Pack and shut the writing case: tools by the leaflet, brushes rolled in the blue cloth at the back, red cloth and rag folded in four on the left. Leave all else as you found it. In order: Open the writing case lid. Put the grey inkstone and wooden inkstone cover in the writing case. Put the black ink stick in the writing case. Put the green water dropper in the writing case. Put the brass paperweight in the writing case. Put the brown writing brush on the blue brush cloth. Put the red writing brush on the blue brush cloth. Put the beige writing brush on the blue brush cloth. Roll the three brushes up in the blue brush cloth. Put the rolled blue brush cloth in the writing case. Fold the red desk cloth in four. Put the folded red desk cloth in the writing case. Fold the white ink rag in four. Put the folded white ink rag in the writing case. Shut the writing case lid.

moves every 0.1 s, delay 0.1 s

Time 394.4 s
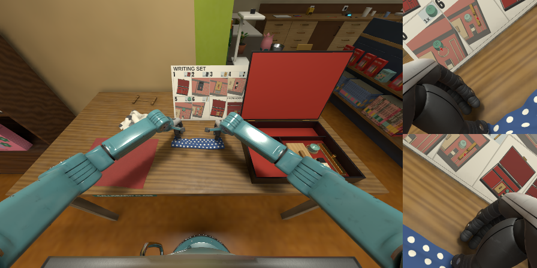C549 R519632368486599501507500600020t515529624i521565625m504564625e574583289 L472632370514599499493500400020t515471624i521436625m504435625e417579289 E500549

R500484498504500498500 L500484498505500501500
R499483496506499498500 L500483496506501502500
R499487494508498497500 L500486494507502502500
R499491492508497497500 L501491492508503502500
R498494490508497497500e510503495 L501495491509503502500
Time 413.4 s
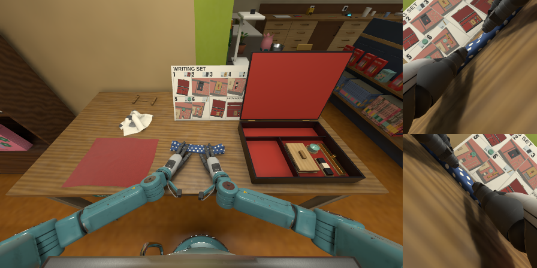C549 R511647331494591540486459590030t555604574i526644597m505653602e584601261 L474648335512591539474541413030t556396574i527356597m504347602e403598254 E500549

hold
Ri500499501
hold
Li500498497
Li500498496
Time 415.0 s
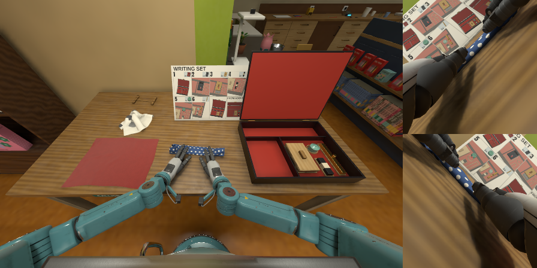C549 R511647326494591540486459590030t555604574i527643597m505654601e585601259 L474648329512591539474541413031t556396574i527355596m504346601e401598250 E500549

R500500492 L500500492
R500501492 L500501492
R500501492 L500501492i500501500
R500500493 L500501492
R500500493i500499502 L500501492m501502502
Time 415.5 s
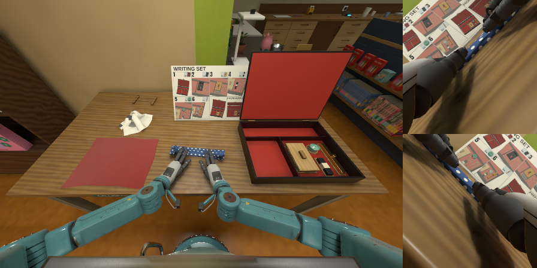C549 R511647322494591540486459590030t555604574i527644596m505654601e586602256 L474648325512591539474541413030t556396574i527356597m504346601e400598248 E500549

R500500492i500500501 L500501493
R500501492 L500500493
R500500493m500499501 L500500492
R499500493 L500500492
R499500492 L500501493
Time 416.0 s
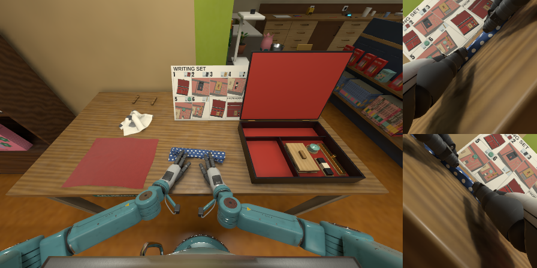C549 R511647318494591540486459590030t555604574i526644597m505654602e586602254 L474648321512591539474541413029t556396574i527357597m505347602e399598245 E500549

R500500492 L500501493
R500500493 L500501493
R500500495 L500501495
R500501497 L500501496m500502503
R500501498m499499501
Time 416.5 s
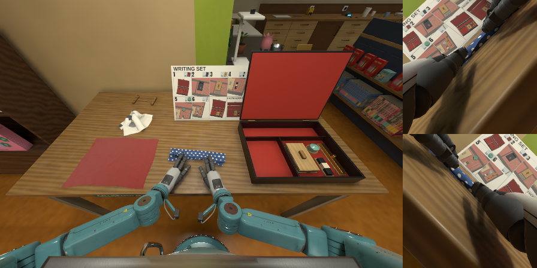C549 R510647314494591540486459590030t555604574i526643597m505654601e587603252 L474648318512591539474541413030t556396574i527357597m504346601e399598243 E500549

hold
Lm500503504
Rm500499502
Rm500498502
Lm500504504
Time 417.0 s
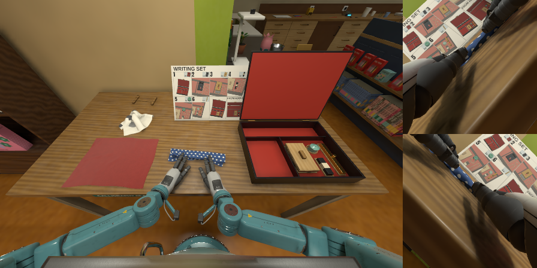C549 R510647314494591540486459590030t555604574i526643597m504654601e587603251 L474648317512591539474541413030t556396574i527357597m504346601e399598243 E500549

Lm500503503
Rm500498502
Lm500503502
hold
hold
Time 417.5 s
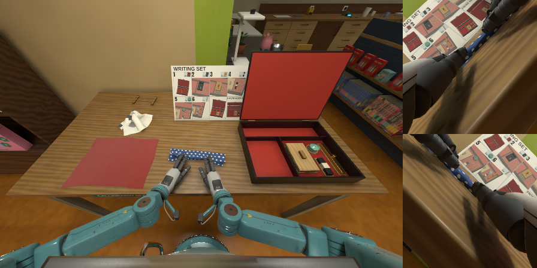C549 R510647314494591540486459590030t555604574i526643597m504653601e587603251 L474648317512591540474541413029t556396574i527357597m504346601e399598243 E500549

Lm500503503
Rm499498503 Lm500503504
hold
R500498500 L499498501499501500500
R500495501500501500500 L498495501
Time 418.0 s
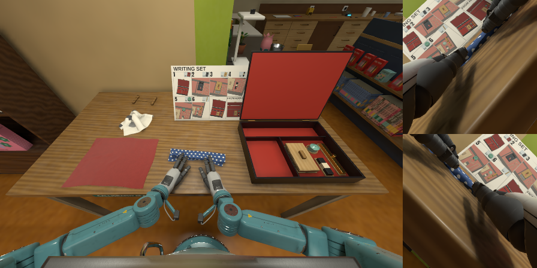C549 R510647314494591541486459590030t555604574i526643597m504654602e587603251 L474648317512591539474541413030t556396574i527357597m504346601e399598243 E500549

R499493502500503500500 L497492502500501500500m500503504
R498490503500504500500m500501499e496501505 L497489504500501500500
R499490505500503500500 L495490507500501500500m500499499
R499492508500502500500m501501498 L494493510m500498497
R500495511500502500500 L493495512
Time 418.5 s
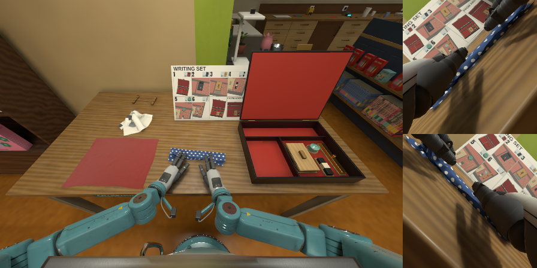C549 R510643315496591541490459591030t555604574i526643597m504653603e586603253 L472644319513591539472541413028t556396574i527357597m504349605e396596244 E500549

R501497513 L493497514m500498498
R501498514500501500500 L494498514500499500500e497495510
R501498514 L495498514
R500500513 L496499514
R500501513500501500500 L497500514
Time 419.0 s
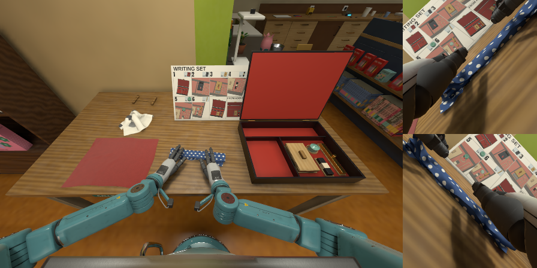C549 R510641321497591541492459591030t555604574i526643597m504653602e584603256 L469642326512591539472541413029t556396574i527357597m504346602e394593249 E500549

R500504512 L499504514
R501507510 L500506513
R501510506 L500509508
R500511502 L500511503
R499510500 L500511501
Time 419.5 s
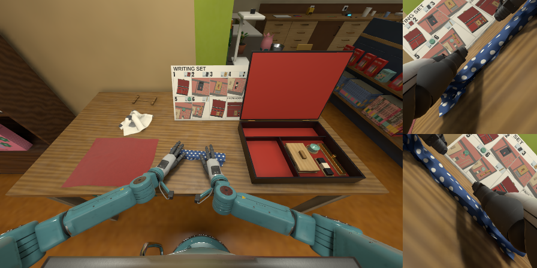C549 R511644327497591541493459591030t555604574i526643597m504653602e582602258 L468644332512591539472541413029t556396574i527357597m504346602e396594252 E500549

R500507500 L500508500
R500504500 L500505500
R500502500
hold
hold
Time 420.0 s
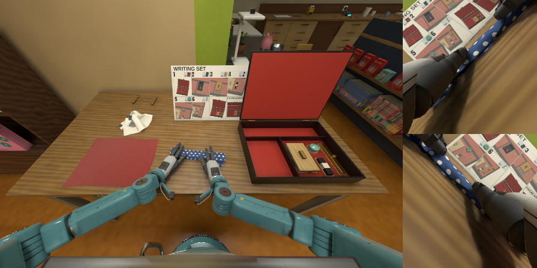C549 R510648327497591541493459591030t555604574i526643597m504653602e581603257 L468648332512591539472541413029t556396574i527357597m504346602e398595252 E500549

R500500498 L500500498
R500500496 L500500496
R499500494e502499501 L499500494
R499500494e502499500 L499500493
R500500494 L499500492
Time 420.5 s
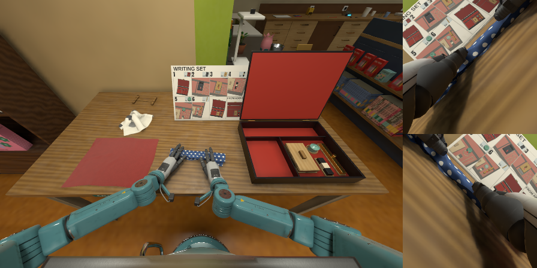C549 R510648325497591541493459591030t556604574i526644597m504653602e582603257 L468648331512591539472541413029t556396574i527357597m504346602e397595251 E500549

R500500492 L499500492
R499500492 L499500492
R499500492 L499500492
R499500492 L499500492
R499501492 L499500492
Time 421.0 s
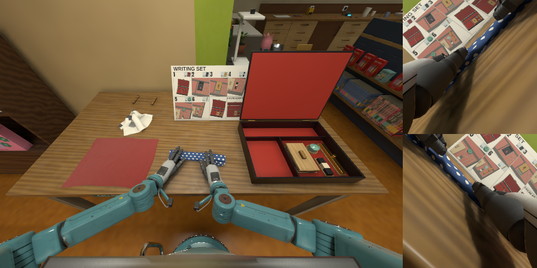C549 R510647321497591541493459591030t555604574i526644596m504653602e582604255 L468648326512591539472541413030t556396574i527356596m504346602e396595247 E500549

R499501492 L499501492i499501502
R499501492i501498501 L499501492
R499500493 L499500492e497498497
R499500493 L499500492e496498498
R499500493 L499500492
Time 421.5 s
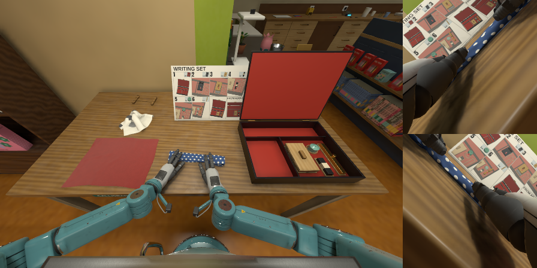C549 R509647317497591541493459591029t555604574i527643597m505653602e582604253 L467648322512591539472541413030t556396574i526356597m504346602e394595245 E500549

R500500492 L500501491
R499500492 L500501491i500501501
R499501492 L499501491
R499501493i499499502 L499501492m500501501
R499501493 L499501492i501501501
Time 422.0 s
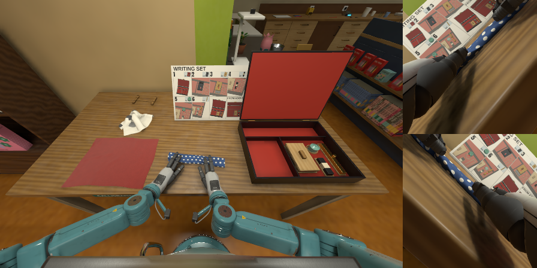C549 R509647313497591541493459591030t555604574i527643596m505654601e582605250 L467648317512591539472541413030t556396574i526356597m504345601e393594242 E500549

R499501493 L499500493m500502502
R499501493m500499502 L499500493
R500500495 L500501495
R500500497i500500501 L500501496m500501501
Re501499503
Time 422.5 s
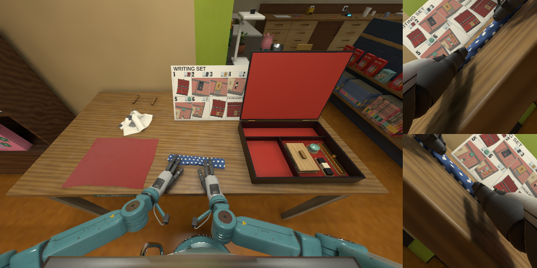C549 R509647310497591541493459591030t555604574i527643597m505654602e583605248 L466648314512591539473541413030t556396574i527356597m504346601e392594239 E500549

Rm499499501
R500500500i500501499
Ri500501498
hold
Ri500501498 Li500501502
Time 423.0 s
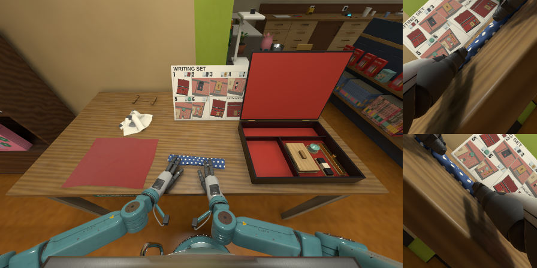C549 R508647310497591541493459591030t555604574i527644597m504653602e583605249 L466648314512591539473541413030t556396574i527356596m504346602e392594239 E500549

Ri500501498 Lm500502502
hold
Li501500500
Ri501501497m500500501 Li500500499
Ri501501497
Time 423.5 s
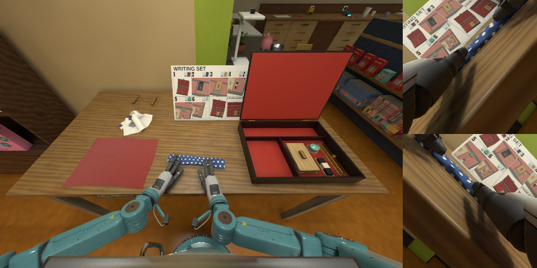C549 R508647310497591541493459591030t555604574i526643598m504653602e583605249 L466648314512591539473541413030t556396574i527356597m504347602e392594239 E500549

Ri501501496 Li500499499
Rm500500499 Li500499499m501501502
Ri500502496m500501499 Li500499498
Ri500500501m501500500 Li500499498
Ri499498504
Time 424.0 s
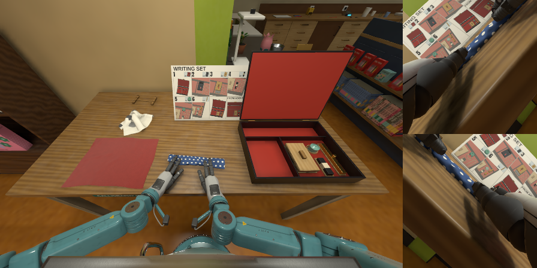C549 R509647310497591541493459591031t555604574i527645593m504655601e583605249 L466648314512591539472541413030t556396574i527356597m505346602e392594239 E500549

Ri499498503m500499500
Ri500499501m500499500
R500497500m500499500 L500497499
R500492499 L500492499i500499497m500502502
R500486499 L500487499i500499497m500501501
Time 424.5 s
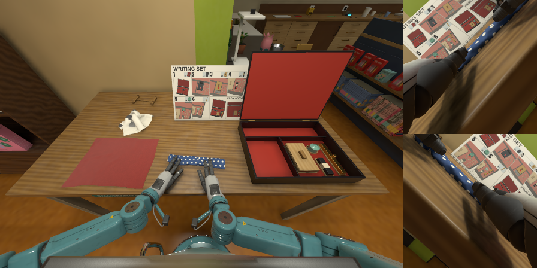C549 R508646309497591541493459591030t555604574i527643597m504653602e583605249 L466647313512591539472541413029t556396574i527357598m505347603e392594239 E500549

R500482499 L500483499i500499498m500499499
R501479501498501500500 L500479502498498501500
R502478504495503500500 L501477504495497501500m499499498e497495515
R503478507493504500500 L502477507493496501500e500496519
R504478510492504500500 L502479510493496502500e504498520
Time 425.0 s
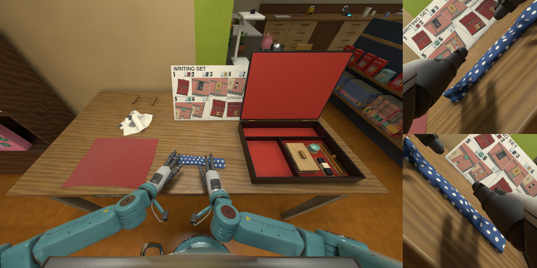C549 R509636310498593536496464593029t555604574i527643597m504653602e583605250 L467637314510593535475537410028t556396574i526359600m504347603e390592242 E500549

R506479513493504499500 L503480513493496502500e507501521
R507482514494503499500 L504481515494496501500e509502523
R508484516494503500500 L505483516494497501500
R508485517494504500500e498494517 L505484518494497502500
R508486517495503500500 L504486518495497502500
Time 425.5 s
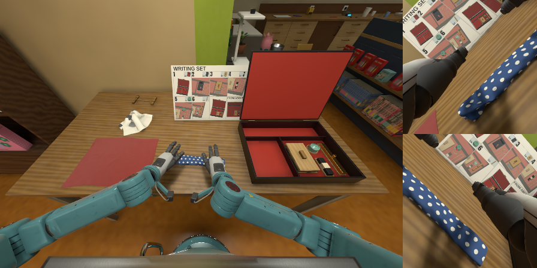C549 R513626317500597524502476597029t556604574i527643597m504653602e580603257 L468627321506597524480525405028t556396574i526359600m504347602e393591253 E500549

R508489517496503500500 L504489517496497501500
R507492514496502500500 L504491514496498500500
R506494511497502500500 L503493512497498500500
R504496507 L501496508
hold
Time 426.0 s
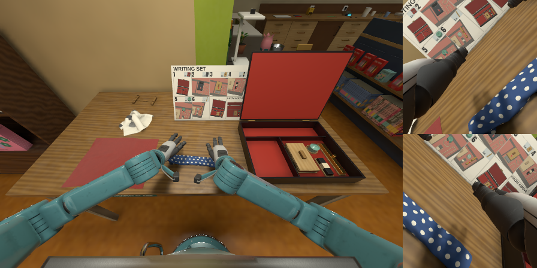C549 R516622324501598517506482598029t556604574i527643597m504653602e579601264 L470622328503598517484518403028t556396574i526359600m504347602e399592263 E500549

R500500501 L500500500500500500500
hold
Li500501500
Lt504503502i500503503m500500501
Lt520522513i498510509m500507507
Lt520551532i497520516m500521517
